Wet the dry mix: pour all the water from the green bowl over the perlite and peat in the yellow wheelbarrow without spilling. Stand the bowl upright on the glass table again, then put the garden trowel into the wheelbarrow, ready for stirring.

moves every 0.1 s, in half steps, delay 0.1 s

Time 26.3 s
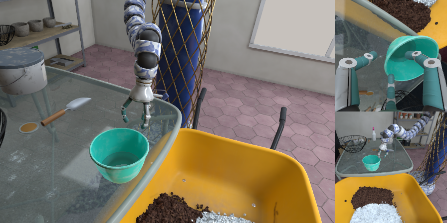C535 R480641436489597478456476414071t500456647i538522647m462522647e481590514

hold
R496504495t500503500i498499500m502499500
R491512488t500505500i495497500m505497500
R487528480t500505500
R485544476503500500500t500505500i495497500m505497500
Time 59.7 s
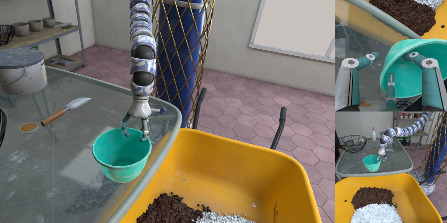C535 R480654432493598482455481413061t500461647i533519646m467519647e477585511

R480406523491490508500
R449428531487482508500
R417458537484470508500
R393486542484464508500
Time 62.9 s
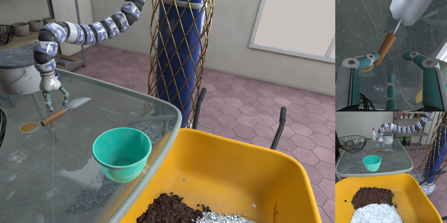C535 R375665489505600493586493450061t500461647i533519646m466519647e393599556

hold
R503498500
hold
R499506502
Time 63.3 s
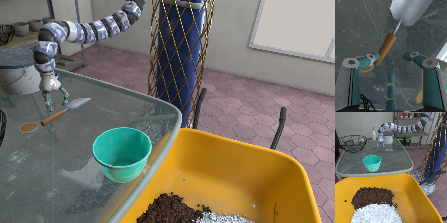C535 R374665489504600493586493450061t500461647i533519646m466519647e394597556

R496518505
R492538507
R490558510
R490568510
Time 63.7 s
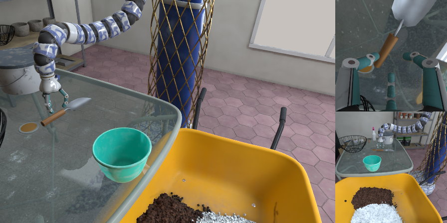C535 R373668489504600493586493450061t500461647i533519646m466519647e394598556

R493568510
R496558505
R499546502
R502534501
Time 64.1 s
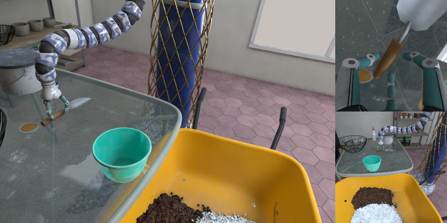C535 R372678490505600493586493450061t500461647i533519646m466519647e395603556

R503520502
hold
hold
hold
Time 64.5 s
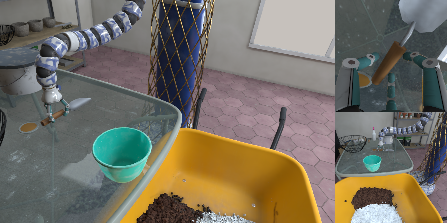C535 R372682490504600493586493450061t500461647i533519646m466519647e396606555

hold
hold
hold
R503496500
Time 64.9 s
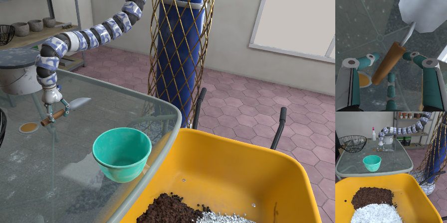C535 R372682490504600493586493450061t500461647i533519646m466519647e396606556

hold
hold
R503498500
hold
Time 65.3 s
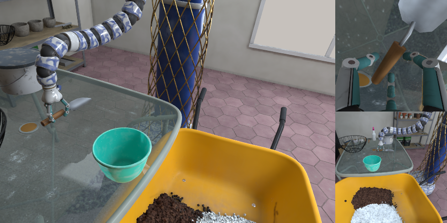C535 R372682490504600493586493450061t500461647i533519646m466519647e396606556

hold
Rt500514500i492496501m509495500
Rt500508503
Rt500515499i492496501m509495500
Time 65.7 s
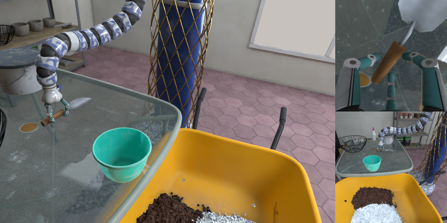C535 R372682490504600493586493450059t500463647i532519646m467519647e396606555

Rt500517496i493495499m507496499
Rt500519494i495497499
Rt500518495i493495499m507494499
Rt500517495i491491498m508490498
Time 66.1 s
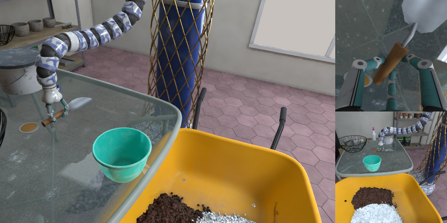C535 R372682490504600493586493450039t500478647i525517648m475518647e396606555

Rt500518494i492487497m507486497
Rt500519493i492483495m508483495
Rt500519492i492483495m508483495
Ri492483495m508483495
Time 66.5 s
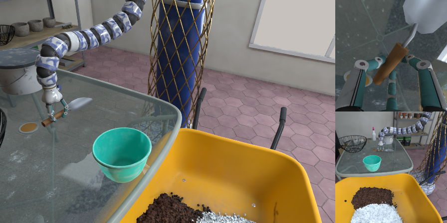C535 R372682490504600493586493450037t500478649i523517648m476517648e396606555

hold
hold
R502484501
R504468501
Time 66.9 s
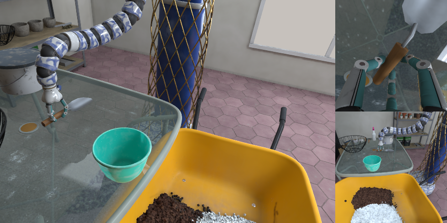C535 R372682490504600493586493450037t500478649i523516648m476516648e396606555

R507442500498502499500
R518422499497506498500
R541414496489516494500
R566422492482526491500
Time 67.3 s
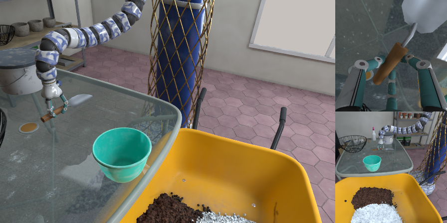C535 R373674490504600492585492449037t500477649i523516648m476516648e394603557

R587442491477534487500
R602462492474540485500e496520568
R609480492473542482500
R611484489472542484500
